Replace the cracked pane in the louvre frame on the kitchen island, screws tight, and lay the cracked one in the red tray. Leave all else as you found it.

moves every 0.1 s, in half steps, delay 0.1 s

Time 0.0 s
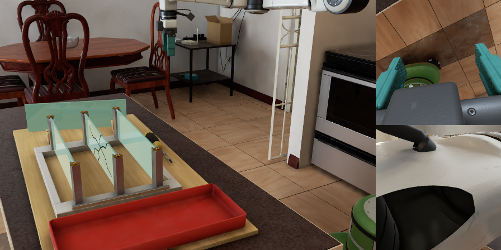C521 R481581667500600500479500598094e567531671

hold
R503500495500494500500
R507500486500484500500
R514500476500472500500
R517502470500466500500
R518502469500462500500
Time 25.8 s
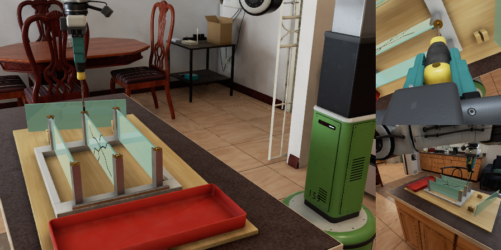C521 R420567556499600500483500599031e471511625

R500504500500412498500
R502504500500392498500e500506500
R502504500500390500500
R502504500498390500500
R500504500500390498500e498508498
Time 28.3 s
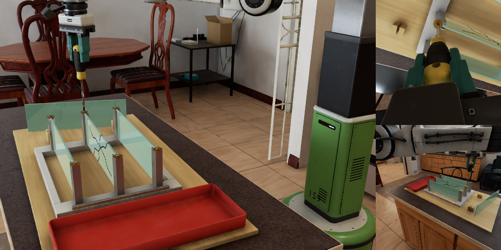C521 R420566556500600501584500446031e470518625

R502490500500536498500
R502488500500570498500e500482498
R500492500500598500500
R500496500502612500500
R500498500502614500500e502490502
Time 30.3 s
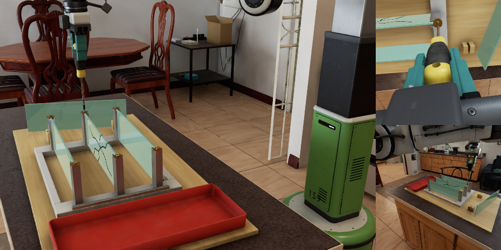C521 R420565556500600500458500591031e471509625

R500498502500616500500
R502498500502616500500e502484498
R502500500502608500500
R502506500500576502500
R500514500
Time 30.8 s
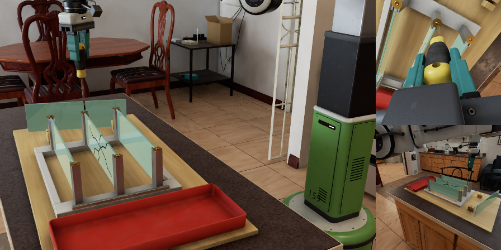C521 R420565556500600501553499585031e471505624

R500510500500468500500e500504500
R500504500500416498500e498506498
R500504500500390498500
R502504500500384498500e498518502
R502504500500382500500
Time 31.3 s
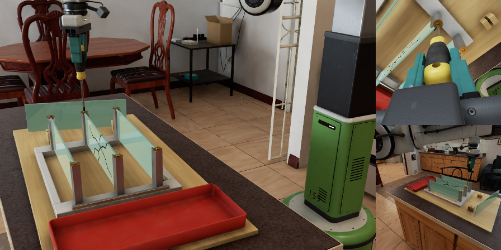C521 R419566556499600501515500599031e471507625

R502504500500382498500e500512502
R500504500498382498500
R502504500500382498500e500512502
R502504500500382500500
R502504500500382500500e498512500
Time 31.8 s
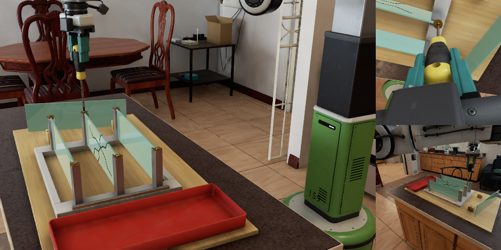C521 R420566556499600500416500554031e471510625

R500504500500384498500
R500504500500384498500e498510498
R502504500500382498500
R502504500498382500500e498512500
R502504500498382498500
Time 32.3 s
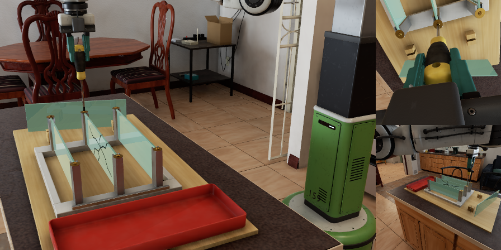C521 R420566556500600500411500454031e471513625

R502504500500382498500e498510498
R502504500500382500500
R502504500498382498500e500506500
R502504500498382498500
R502504500500382498500
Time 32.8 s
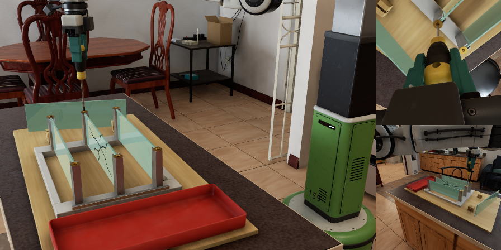C521 R420566556501600500495500400031e470515625

R502504500500384498500e498510498
R502504500500390498500
R502504500500428498500
hold
R502504502500494498500
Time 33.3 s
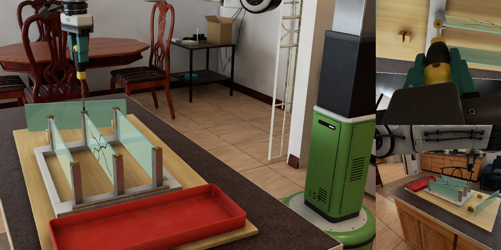C521 R420566556501600501570500429031e470517625

hold
hold
R502496500500516498500
R502490500500536498500
R502488500500568498500
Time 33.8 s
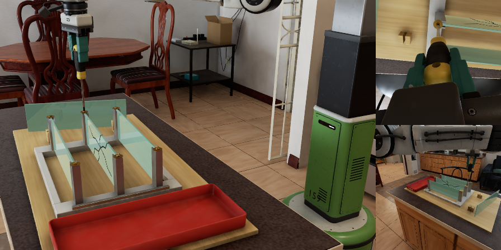C521 R420566556501600501565500424031e470517625

R500492500502596500500e500488498
R500498500502612500500e500490500
R500498500500614500500
R500498500500614502500e501494504
R502502500502614500500
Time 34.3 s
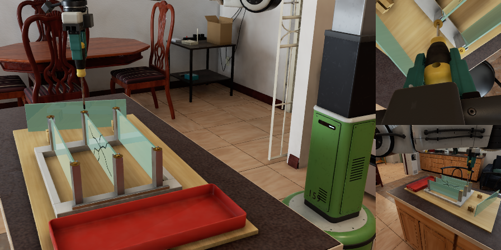C521 R420564556502600500491500400031e470516625

R500496500502616500500e502486500
R500498500500616500500
R500498500500616500500
R500496500500614500500e502488502
R500500500502614500500
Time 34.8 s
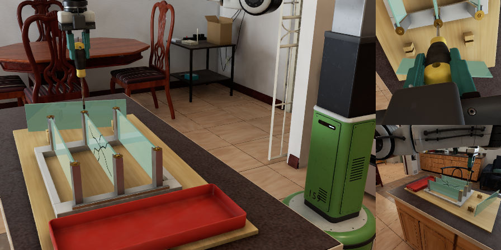C521 R420565556501600499405500468031e470514625

R500500500502614500500
R502500498500616500500e500492500
R502498500500616500500
R500498502502614500500e502484500
R500500500502614500500
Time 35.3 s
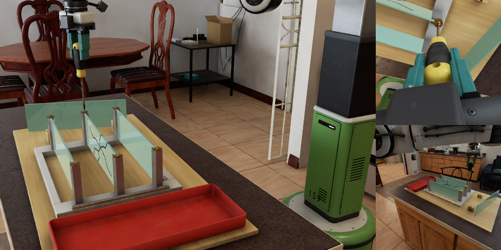C521 R420565556500600500425500566031e471512626

R500498500500616500500
R500498500500616500500e502488500
R500500500500614500500
R500498500502614502500
R502498500502616502500e500486498
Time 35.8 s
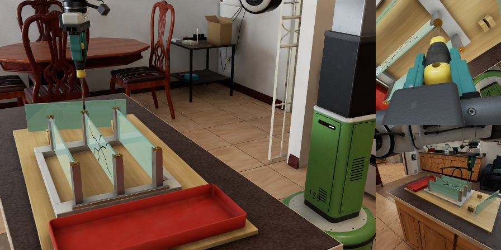C521 R420565556500600501519499598031e471509625

R502498500500610500500
R502506500500576500500
R500514500
R500510500500468500500e500504500
R502504500500416500500e500508502
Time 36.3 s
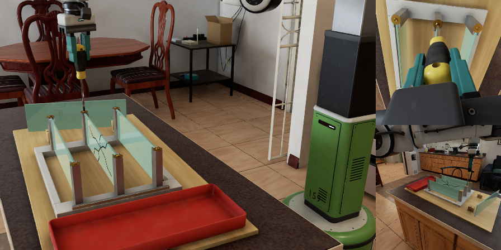C521 R420566556500600501575499567031e471508625

R500504500500390498500
R500504500500384498500e500512502
R500504500498382498500
R502504500498382500500e501508504
R502504500500384500500
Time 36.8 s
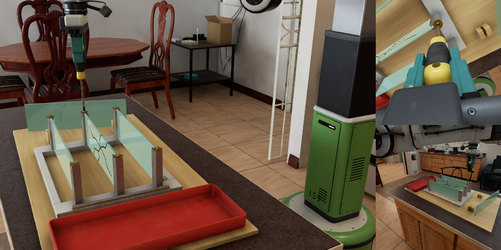C521 R420566556499600501494499600031e471510625

R502504500500384498500
R500504500500382498500e498514500
R502504500498382498500
R502504500498382498500e500506500
R502504500500382498500
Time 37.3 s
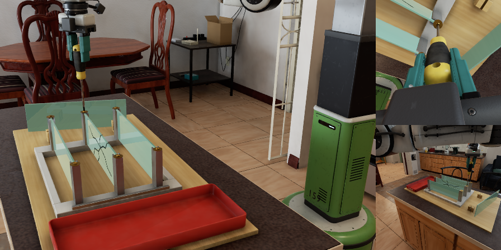C521 R420566556500600499406500535031e471513626

R502504500500384498500
R502504500500384498500e498508498
R502504500500382498500
R502504500500382498500e498508498
R502504500500382498500
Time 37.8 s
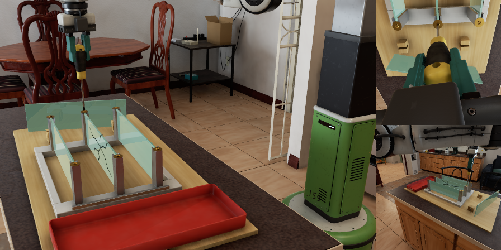C521 R420566556500600500423500437031e470514625

R502504502498384498500e500504500
R502504502498384498500
R502504500500382498500
R502504500500382500500e498504498
R502504500500390498500
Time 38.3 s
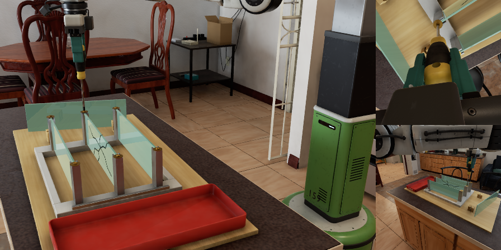C521 R420566556501600501516500401031e470516625

R502504502500430498500
R502504500500472498500
hold
hold
R502496500500514500500
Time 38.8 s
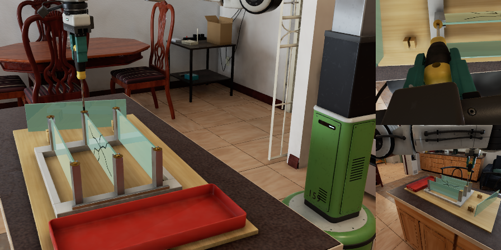C521 R420566556501600501554500416031e470517625

R502488500500534500500
R500488500500568498500e500486498
R500494500500598498500e500486500
R500498500502612500500
R500498500502614502500e502492502
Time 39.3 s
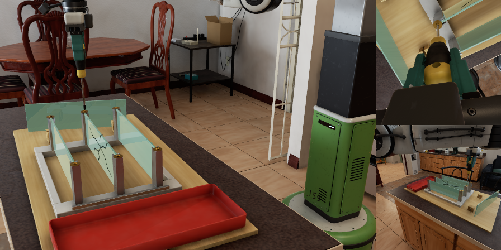C521 R420564556502600500501500400031e470515625

R502502500500614500500
R500496500500614500500e502494502
R500496500502616500500
R500500500502616500500e502486500
R500500500500614500500
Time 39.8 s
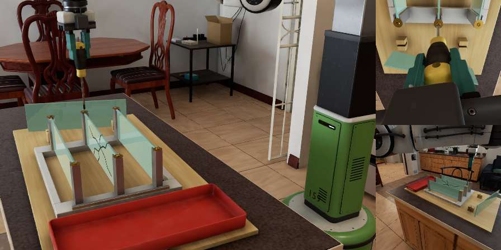C521 R420565556501600500414501449031e470514625

R500498502500614500500
R500498500502614500500e502490502
R500500500502616500500
R500498500500616500500e502482500
R502500500500614500500
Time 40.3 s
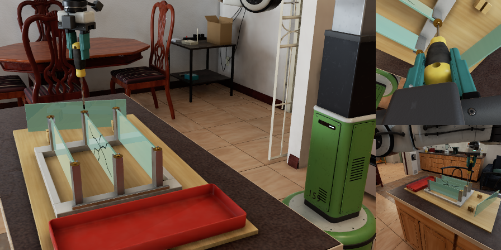C521 R420565556500600500413500549031e471511625

R502496500502614500500
R500498500502616500500e500490498
R500500500500616502500
R500498500500614502500e502486500
R502498500500614500500
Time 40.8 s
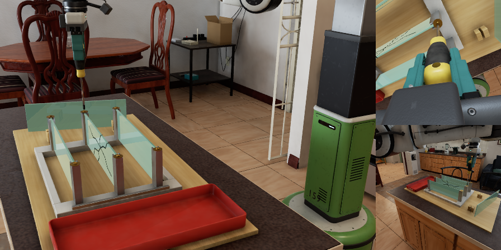C521 R420565556499600500498500600031e471508625

R500498500500616500500e501484496
R500500500500616500500
R500500500502608500500e503480496
R502506500500576500500
R502512500
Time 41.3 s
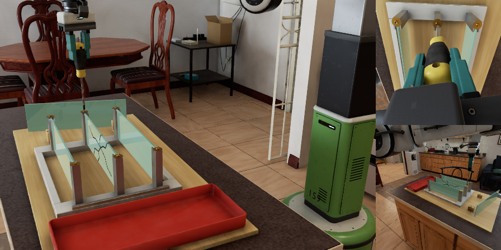C521 R420565556500600501583499556031e471504624

R500510502500468500500
R500504500500416500500e498514502
R500502500500390500500
R502502500500384500500e499516504
R500502500500382498500
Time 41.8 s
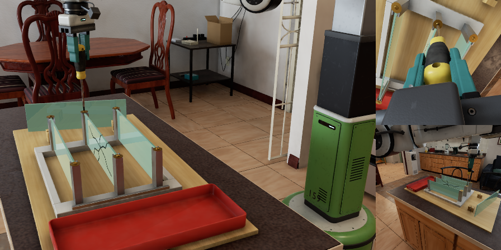C521 R420566556499600501545499589031e471506625

R500504500500382498500e500514502
R500502500498384498500
R502502500498384500500e500508502
R502502500500382500500
R502502500500382500500
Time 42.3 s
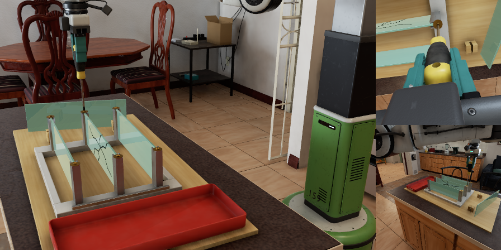C521 R420566556499600500445500584031e471509626

R500502500500382498500e498514500
R500502500500384498500
R502502500500384498500e498506498
R502502500500384498500
R502502500500384498500e498510498
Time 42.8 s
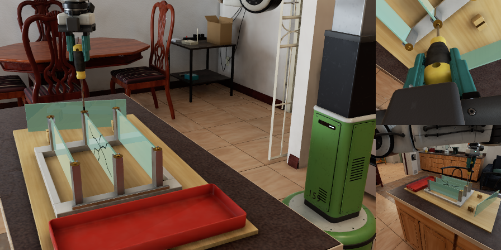C521 R420566556500600499400500494031e471512626

R502502500500384498500e498510498
R502502500500384498500e498508498
R502502500500384498500
R502502500500384498500e499504496
R502502502498384498500
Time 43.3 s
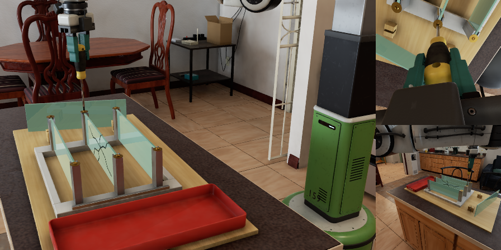C521 R420566556501600500446500416031e470514625

R502502502498384498500e500504500
R502502500500392498500
R502502500500432500500
R502504500500474500500
hold
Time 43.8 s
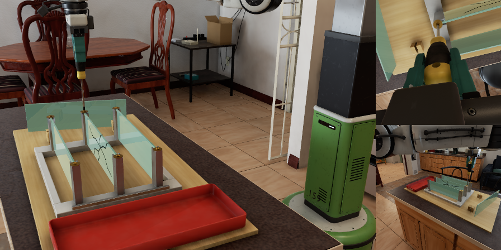C521 R420566556501600500536500407031e470515625

R500504500500500498500
hold
hold
R502496500500516500500
R502488500500538500500
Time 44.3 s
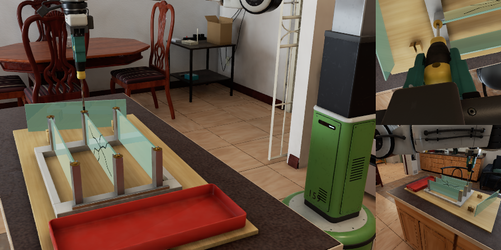C521 R420566556501600500536500407031e470516625

R502488500500570500500e500486500
R500494500502598500500e500482498
R500498500502612500500
R500498500500614500500
R500496500500614500500e502490502
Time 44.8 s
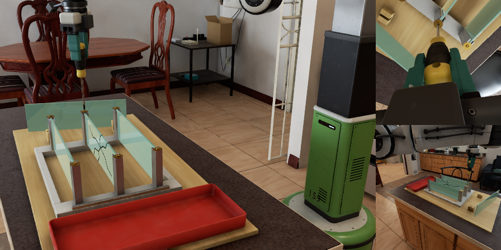C521 R420565556501600500461501408031e470513625

R500498500500616500500
R500498500502616500500e502484500
R502500500502614500500
R500498500500614500500
R500498500500616500500e502492502
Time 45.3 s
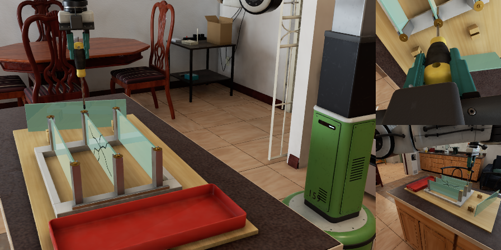C521 R420565556501600500401501488031e471511625

R500500500500616500500
R500500500502614500500e502484500
R500500500502614500500
R500496500502616500500e502482498
R502498500500616500500
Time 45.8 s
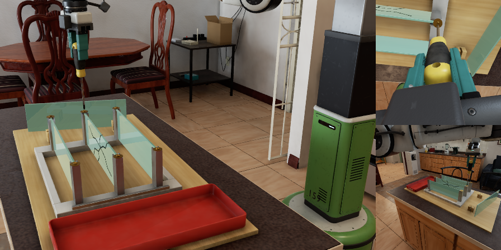C521 R420565556500600500440500580031e471508625

R502498500500614502500e502486500
R500500500500614502500e502482498
R500498500500616500500
R500498500500616500500e501486496
R502498502502614500500
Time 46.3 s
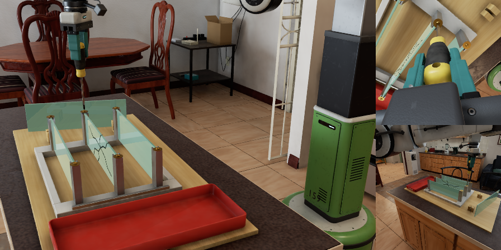C521 R420565556500600501539500592031e471504625

R502498502502614500500e501480494
R500500500500608500500
R500506500500576500500
R500512500
R500510500500470502500e500504502
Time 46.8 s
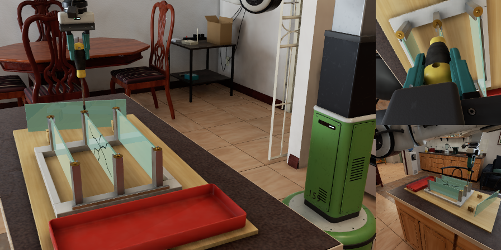C521 R420565556501600501594499534031e472501624

R502504500500416500500e500506502
R502502500500390500500
R500502500500384498500
R500502500498384498500e498516502
R500502500498384498500
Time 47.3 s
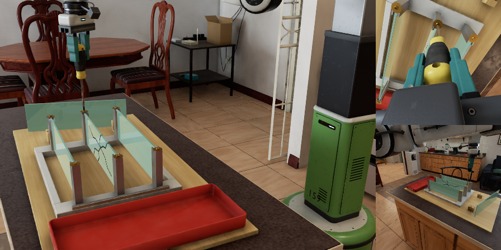C521 R420566556499600501554499584031e471504625

R502502500498382500500
R502502500500382500500e499514504
R502502500500382500500
R502502500500384498500e498512500
R500502500500384498500
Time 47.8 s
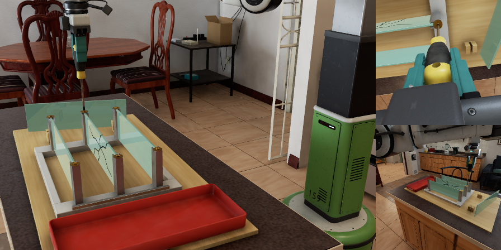C521 R420566556499600500445499583031e471508626

R502502500500384498500e498514500
R502502500500384498500
R502502500500384498500e498508498
R502502500500384498500
R502502500500384498500e498508498
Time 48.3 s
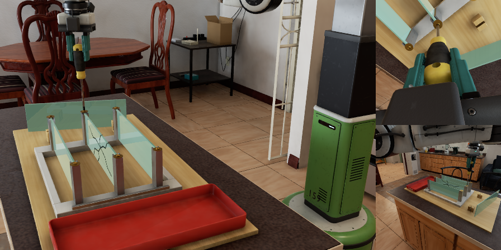C521 R420566556500600499400500505031e471511626

R502502500500384498500
R502502500500384498500e498508498
R502502500500384498500
R502502500500384498500e498510498
R502502500500384498500
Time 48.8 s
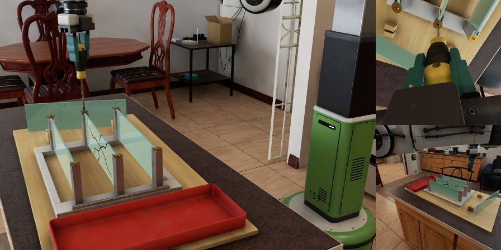C521 R420566556501600500456500410031e470513625

R502502502500392498500e498506498
R502504502500432498500
R502504502500474500500
hold
R500504500500500498500
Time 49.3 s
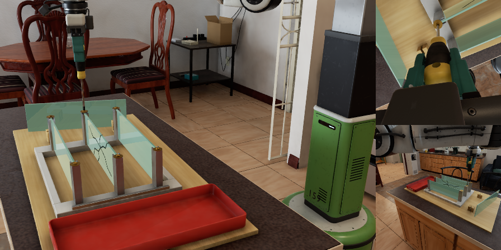C521 R420566556501600500516500401031e470515625

hold
hold
R502496500500516500500
R502488500500538500500
R502488500500570500500
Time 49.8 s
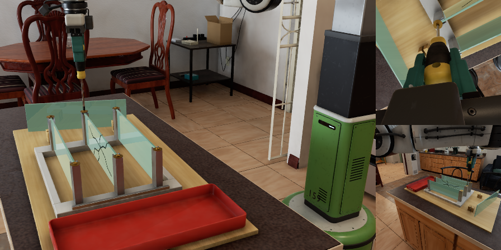C521 R420566556501600500509500400031e470515625

R500492500502598500500
R500498500502612500500e502492500
R500498500500614500500
R500498500500614500500e504486503
R500498500500616500500
